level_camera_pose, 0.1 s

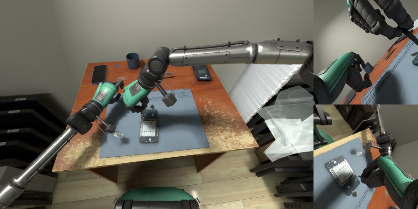R -63 408 288, 10 97 24, -93 18 -33, 0, tips 15 36 125, 21 47 122, 4 52 123, -9 33 67, -19 34 62. L -161 435 407, 24 63 74, -37 76 -53, 11, tips 17 -29 106, 18 -65 108, 7 -44 74, -10 -40 66, -21 -39 60. Base. Head 0 44. Camera 1257, 0 80 60, 100 0 0
R484602322510597524407518467000t500500500i500500500m500500500r500500500l500500500 L460609352524563574463576447011t500500500i500500500m500500500r500500500l500500500 B500500500 E500500

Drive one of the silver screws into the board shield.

R485602322498597525432518429000t500505499i500499499m500498500r500499501l501500500 Lt500501500
